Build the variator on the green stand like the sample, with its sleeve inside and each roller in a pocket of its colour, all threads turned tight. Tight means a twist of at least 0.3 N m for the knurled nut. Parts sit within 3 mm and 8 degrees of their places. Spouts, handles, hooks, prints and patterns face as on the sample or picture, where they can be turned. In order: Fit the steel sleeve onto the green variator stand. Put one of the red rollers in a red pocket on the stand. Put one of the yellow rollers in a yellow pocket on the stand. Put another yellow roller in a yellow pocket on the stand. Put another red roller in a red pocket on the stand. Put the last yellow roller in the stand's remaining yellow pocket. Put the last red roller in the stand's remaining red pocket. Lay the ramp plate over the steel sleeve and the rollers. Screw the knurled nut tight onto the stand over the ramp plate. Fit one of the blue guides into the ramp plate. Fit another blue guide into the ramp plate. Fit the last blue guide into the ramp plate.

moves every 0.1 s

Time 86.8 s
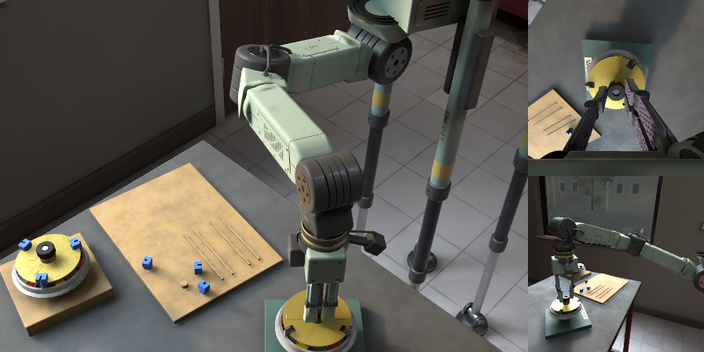C543 R520711408500600500496500400028e498670494

R500501499500557499500
R500501499500558499500
R500501500500556500500
R499501500500556500500
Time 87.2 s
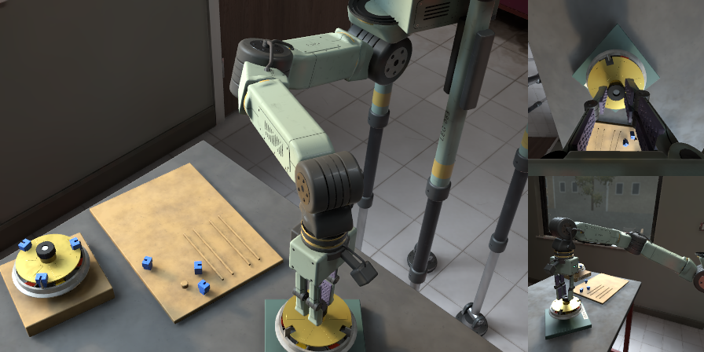C543 R520711408500600500424500435028e498667494

R499501500500557500500
R499501500500557500500
R499501500500557500500
R499501500500556500500
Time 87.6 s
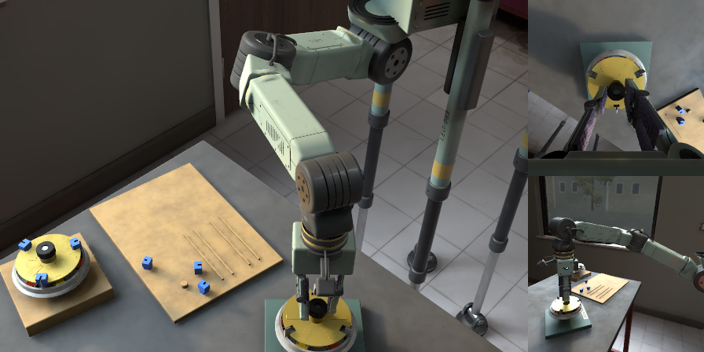C543 R520711408500600500401500513028e499664495

R499501500500557500500
R499501500500557500500
R499501500500557500500
R499501500500556500500e500498501
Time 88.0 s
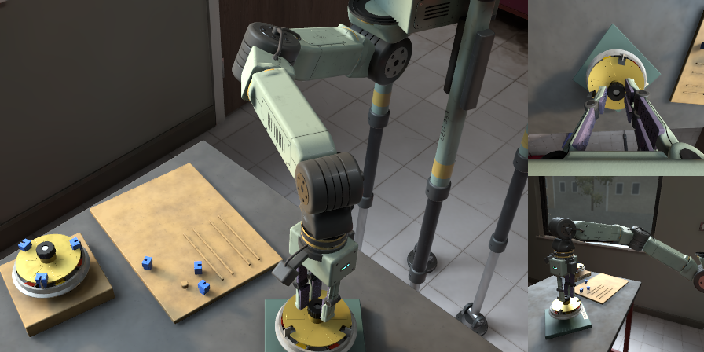C543 R520711408500600500442500581028e500661496

R500501500500556500500
R500501500500557500500
R500501500500556500500e498503501
R500501500500555500500
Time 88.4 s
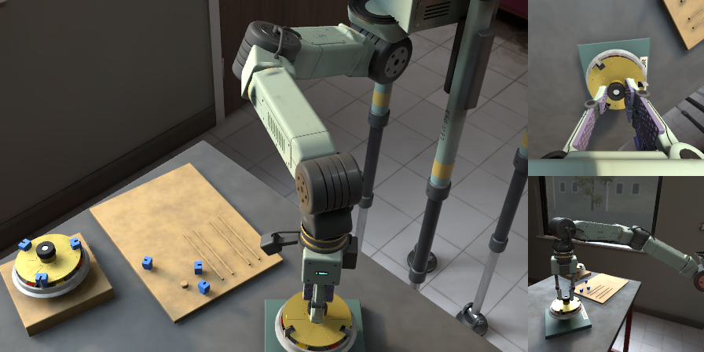C543 R520711408500600500520500598028e500661496

R500501500499557500500
R500501500499556500500
R500501500500553500500e502495502
R500501500500534500500
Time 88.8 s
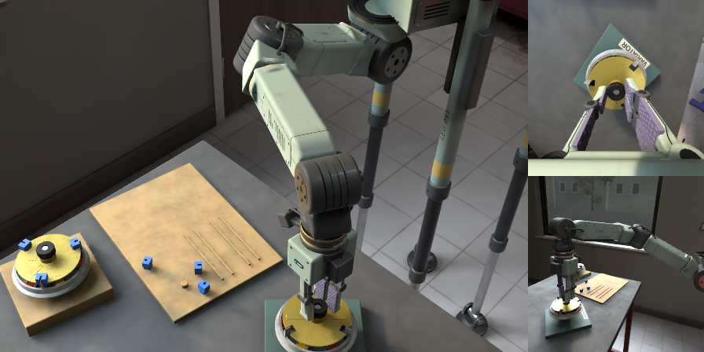C543 R520711408500600500582500557028e501659496

R500501500500514500500
hold
hold
R500500500500500500510
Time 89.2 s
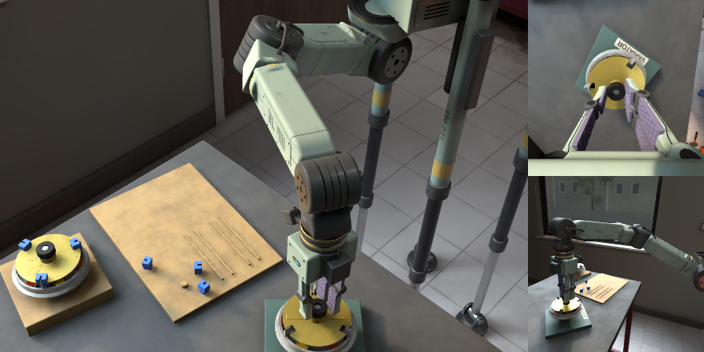C543 R520711408500600500585500552028e501658496

R500500500500497500509
R500499500500478500500
R501499500500456500500
R500500500500445500500
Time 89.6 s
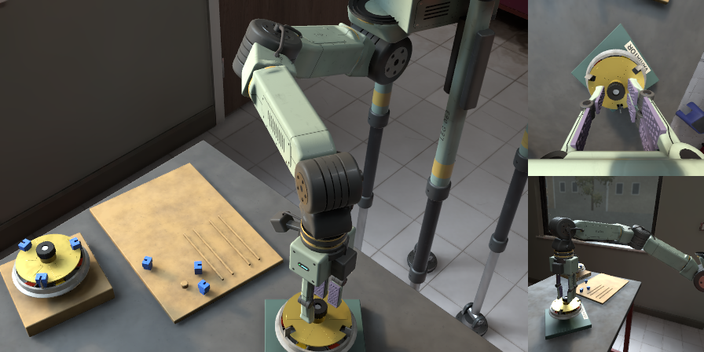C543 R520711408500600500557500582037e501660496

R500500500500445500500
R500500500500443500500
R500500500499443500500
R500501500499443500500
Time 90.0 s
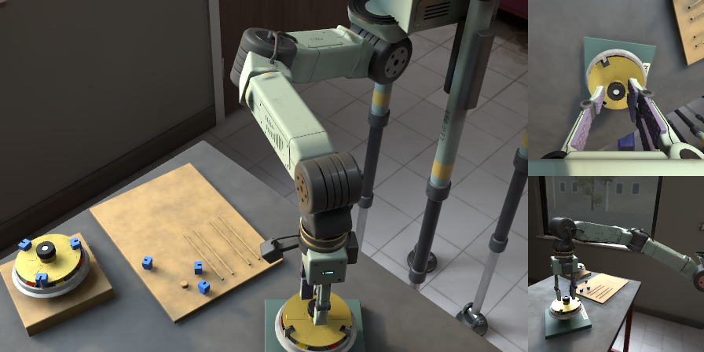C543 R520711408500600500479500598037e499663495

R500500500500444500500
R500500500500444501500
R500500500500443500500
R500500500500443500500
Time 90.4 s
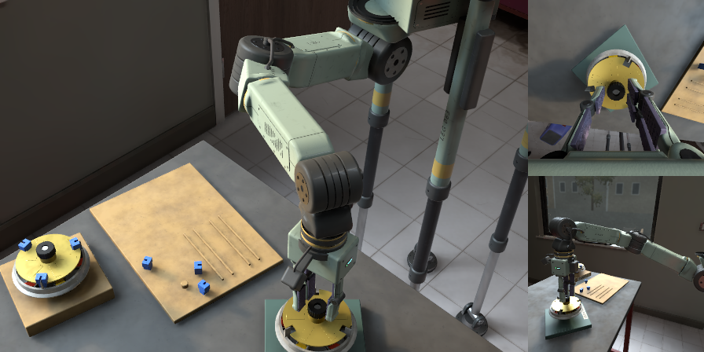C543 R520711408500600500414500551037e498666495

R500500500500444500500
R500500500500443501500
R500500500500444500500
R500500500500444500500
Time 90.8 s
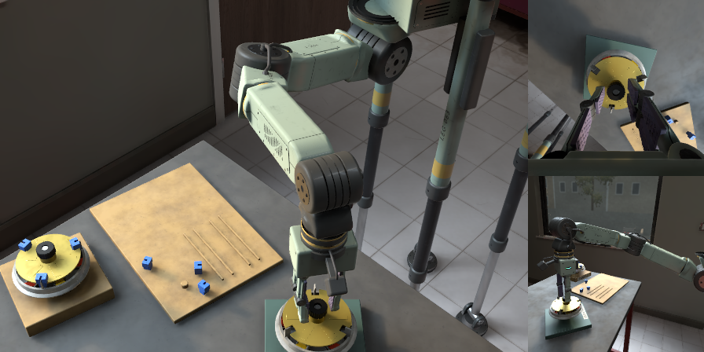C543 R520711408500600500404500471037e498669494

R500500500500443500500
R500500500500444500500
R500500500500444500500
R500501500500445500500
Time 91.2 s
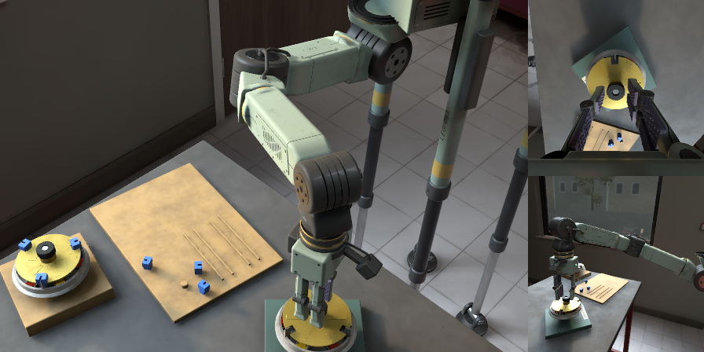C543 R520711408500600500456500410037e497671493

R500501500500444500500
R500500500500443501500
R500499500500443501500
R501500500500443500500
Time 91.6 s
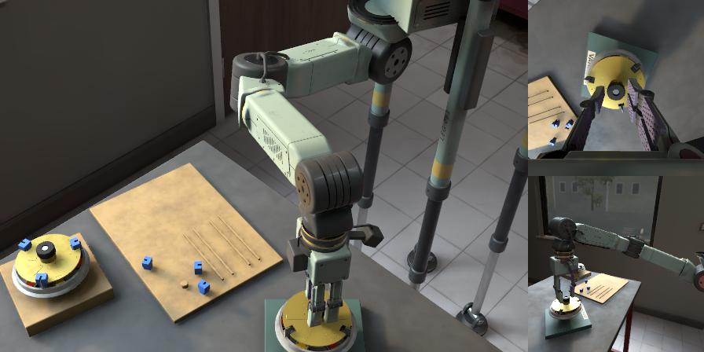C543 R520711408500600500536500407037e497673493

R500500500500444500500
R500500500500444500500e500497502
R500500500500444500500
R500500500500443500500
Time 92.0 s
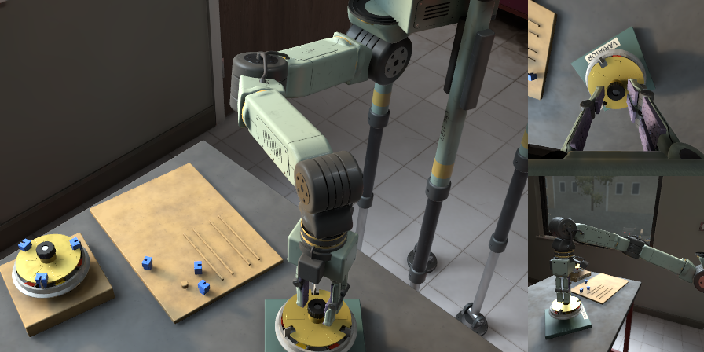C543 R520711408500600500593500463037e497673493

R500500500500447500463
R500500500500465500500
R500500500500490500500
R500501500500520500500
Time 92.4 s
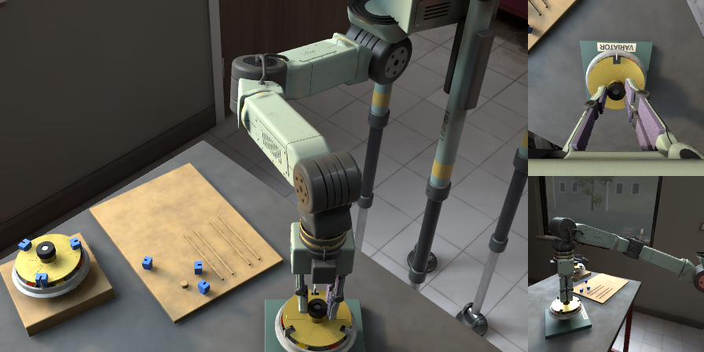C543 R520711408500600500600500498028e497674493

R500501500500543500500
R500501500500553500500
R500501500500556500500
R500501499500557500500
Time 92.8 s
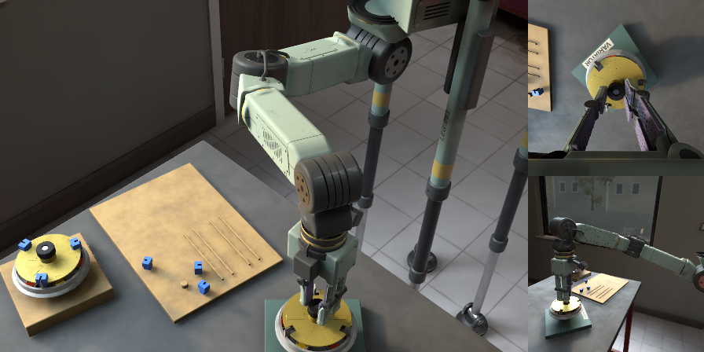C543 R520711408500600500571500429028e497672493

R500501499500557500500
R500501499500557500500
R500500499500556500500
R500500499500557500500
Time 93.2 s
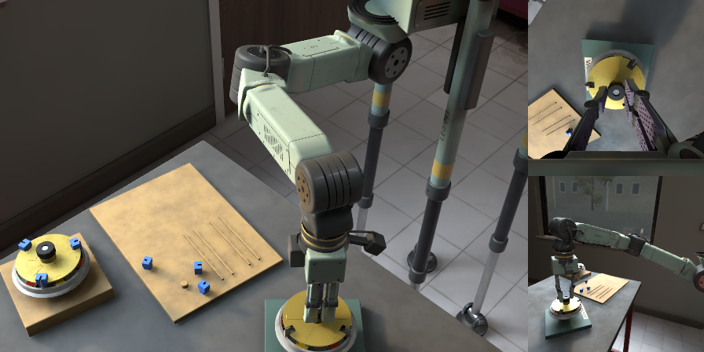C543 R520711408500600500495500400028e498670494

R500500499500557500500
R499500499500556500500
R499500500500557500500
R499500500500557500500
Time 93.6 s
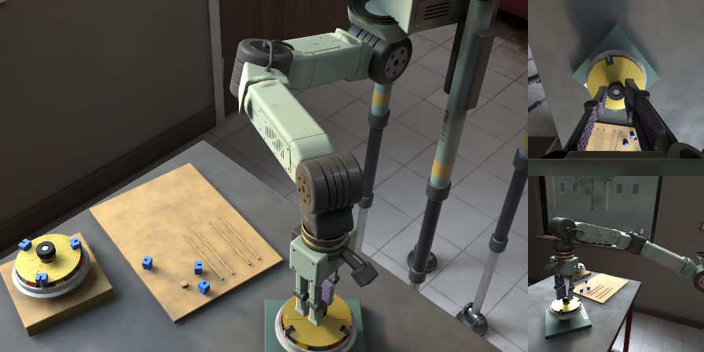C543 R520711408500600500424500435028e498667494

R499500500500557500500
R499501500500557500500
R499501500500555500500
R499501500499557500500
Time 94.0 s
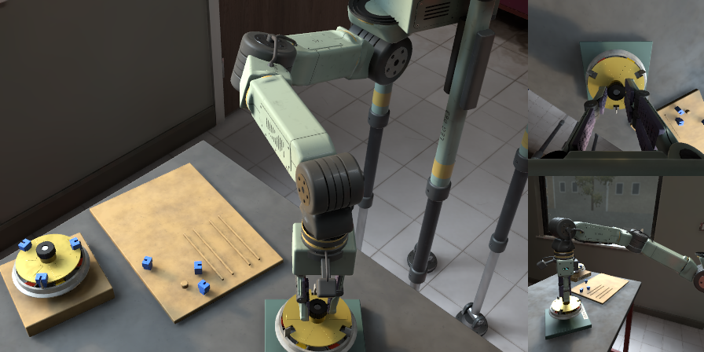C543 R520711408500600500401500512028e499665495

R499501500499558500500
R499501500500556500500
R499501500500557499500
R500501500500557499500e500498501
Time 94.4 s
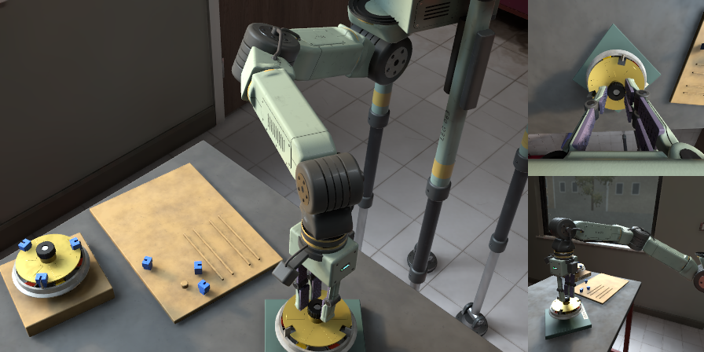C543 R520711408500600500442500581028e500661496

R500501500500556500500
R500501500500556500500e500499502
R500501501500555500500e497504501
R500501501500556500500
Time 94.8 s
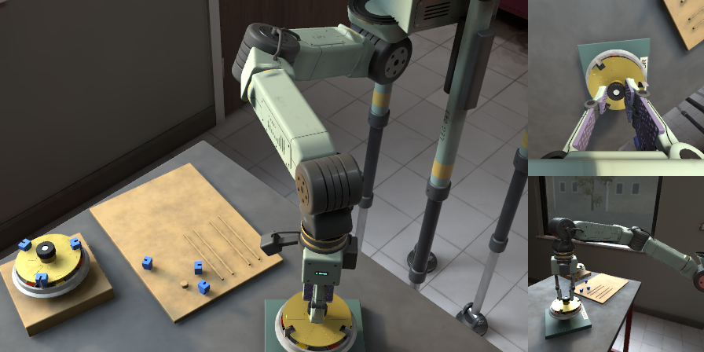C543 R520711408500600500519500598028e500661496

R500501500499557500500
R500501500499557500500
R500500500500552500500
R500500500500533500500
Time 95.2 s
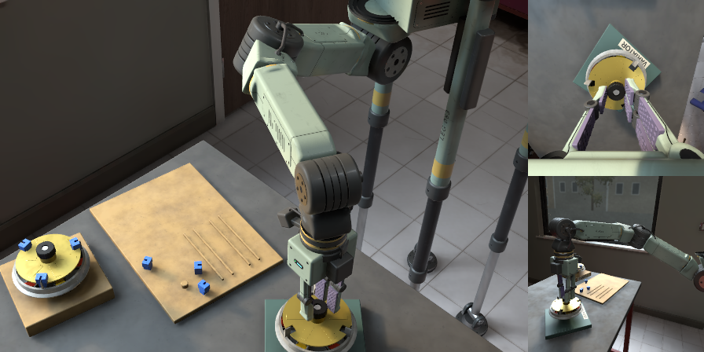C543 R520711408500600500582500557028e501659496

R500500500500512500500
hold
hold
R500500500500501500510
R500500500500497500509
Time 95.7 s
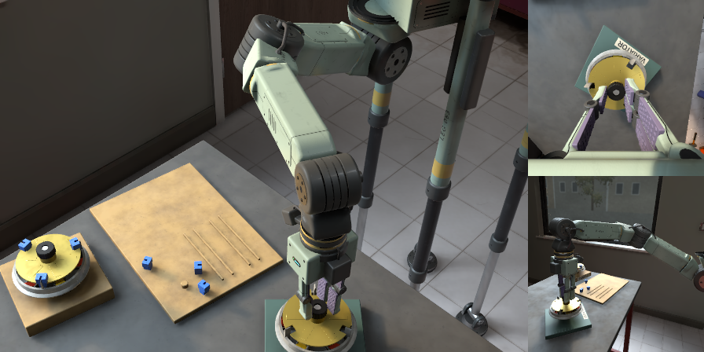C543 R520711408500600500585500553028e501658496

R500500500500478500500
R500500500500457500500
R500500500500447500500
R500500500500444500500
